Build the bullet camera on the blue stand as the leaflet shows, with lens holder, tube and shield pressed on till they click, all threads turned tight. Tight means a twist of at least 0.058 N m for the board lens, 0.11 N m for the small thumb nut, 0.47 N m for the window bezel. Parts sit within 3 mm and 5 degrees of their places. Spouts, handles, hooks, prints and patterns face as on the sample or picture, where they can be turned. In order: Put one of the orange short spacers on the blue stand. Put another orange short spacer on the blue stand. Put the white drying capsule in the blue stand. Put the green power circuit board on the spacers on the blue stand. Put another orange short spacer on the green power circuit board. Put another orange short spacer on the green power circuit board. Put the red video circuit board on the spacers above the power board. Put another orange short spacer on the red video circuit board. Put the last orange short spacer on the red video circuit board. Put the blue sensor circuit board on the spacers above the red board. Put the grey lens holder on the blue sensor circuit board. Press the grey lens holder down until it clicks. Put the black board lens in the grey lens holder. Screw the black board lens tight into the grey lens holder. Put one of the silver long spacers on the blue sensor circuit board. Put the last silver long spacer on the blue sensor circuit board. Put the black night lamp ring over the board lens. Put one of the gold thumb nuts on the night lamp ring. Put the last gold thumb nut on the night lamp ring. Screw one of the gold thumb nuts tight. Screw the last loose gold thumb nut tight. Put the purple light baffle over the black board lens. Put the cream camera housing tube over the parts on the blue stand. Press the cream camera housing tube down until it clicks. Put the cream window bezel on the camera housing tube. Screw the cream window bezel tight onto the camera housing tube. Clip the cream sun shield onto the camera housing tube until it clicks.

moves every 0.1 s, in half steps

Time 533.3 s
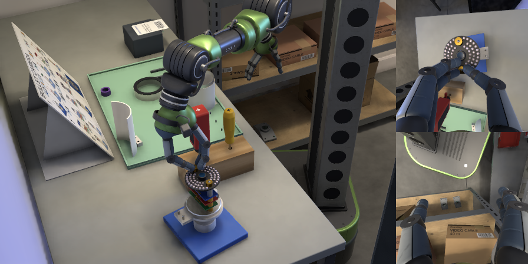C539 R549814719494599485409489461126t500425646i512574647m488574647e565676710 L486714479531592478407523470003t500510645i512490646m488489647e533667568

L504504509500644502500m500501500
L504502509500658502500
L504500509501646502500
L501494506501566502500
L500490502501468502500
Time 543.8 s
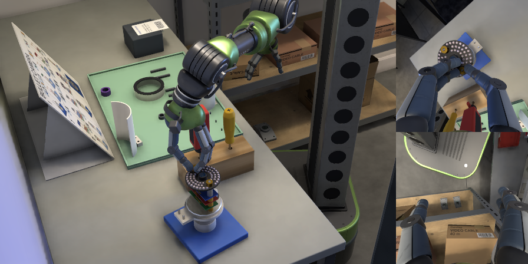C539 R549814719494599485409488461126t500425646i512574647m488574647e565676710 L486714480511592463410524535006t500513646i512490646m488489647e537669569

L501492506501564504500t500498500m500502500
L500488502501468504500m500502500
L498488500500394502500
L499490498500358500500t500497499m500503500
L500500500500346502500m500501500
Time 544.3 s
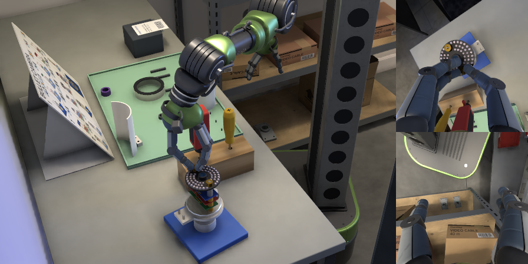C539 R549814719494599485409488461126t500425646i512574647m488574647e565676710 L486713479522592469403524502003t500511646i512490646m488491647e537668569

L500506500497358503500m500499500
L498508501497440503500m500499500
L499508504500534502500
L503506507500610500500t500501500
L504506509500646500500m500502499
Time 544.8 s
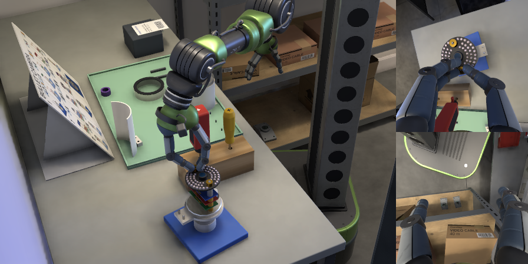C539 R549814719494599485409488461126t500425646i512574647m488574647e565676710 L486714480525592471403524494004t500510645i512490646m488489647e535668569

L504502509500658502500
L502500509501646504500
L501494506501564504500
L500490502501468502500
L498488500501394502500m500502499
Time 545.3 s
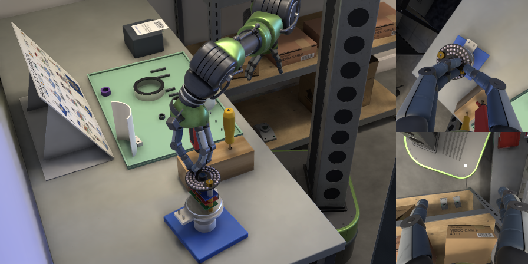C539 R549814719494599485409488461126t500425646i512574647m488574647e565676710 L486714480505593462415523547004t500511645i512490646m488489647e538668568

L498492500500358502500
L500500500500346502500m500501500
L500506500498358501500m500500501
L500508502498440501500
L499508504498536501500
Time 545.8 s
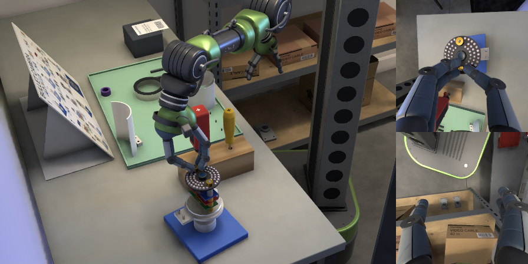C539 R549814719494599485409489461126t500425646i512574647m488574647e565676710 L486714479532592480410524464004t500511645i512490646m488489647e533667568

L501506506500610502500
L502504509500644502500
L504502507501658502500
L503500507501646502500t500500501m500502499
L501494504501564504500
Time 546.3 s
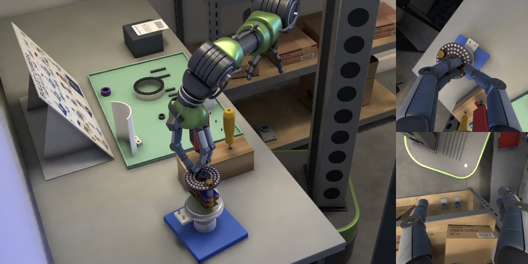C539 R549814719494599485409488461126t500425646i512574647m488574647e565676710 L486714480504592462417524550005t500512646i512490646m488489647e538668568

L500488502501468504500
L498488500500394502500t500499500
L498490500500358500500
L500496502500346502500
L502498500497350503500t500499499m500499500
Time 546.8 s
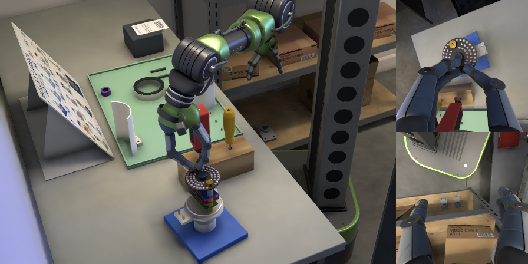C539 R549814719494599485409488461126t500425646i512574647m488574647e565676710 L486713480528593475405524481004t500511646i512490646m488491646e535668569

L502498500497390503500
hold
hold
hold
hold
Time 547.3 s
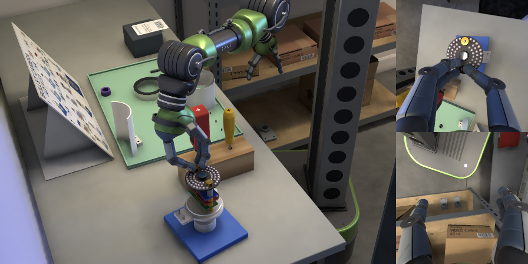C539 R549814719494599485409488461126t500425646i512574647m488574647e565676710 L486713480535593486418523447004t500511645i512490646m488490646e531666567

hold
L501504502
L500508502500506500500
L500510502500548500500
L501508504500596500500t500501500
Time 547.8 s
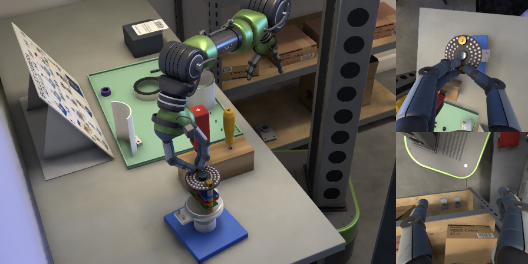C539 R549814719494599485409489461126t500425646i512574647m488574647e565676710 L486714480533593482412523458004t500510645i512490646m488489646e532666567

L503506507500634500500m500501500
L502504509500652500500m500502500
L503502507500660502500
L503498507501646502500
L501492504501564504500t500500501m500502500
